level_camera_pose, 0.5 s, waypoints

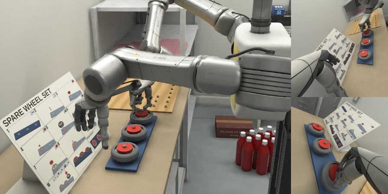R -39 638 1302, 0 100 0, -90 0 -44, 5, tips 17 35 122, 19 66 124, 7 47 80, -11 44 71. L -149 477 831, 0 100 0, 55 0 -83, 104, tips 9 10 133, 25 -112 135, 6 -113 135, -11 -113 131. Base. Camera 708, -1 41 91, 100 4 0
R490660576500600500410500456005t500500500i500500500m500500500r500500500 L463619458500600500555500417104t500500500i500500500m500500500r500500500 B500500500

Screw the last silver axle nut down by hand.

R490660575500600500403500477000t501508498i501493498m500500499
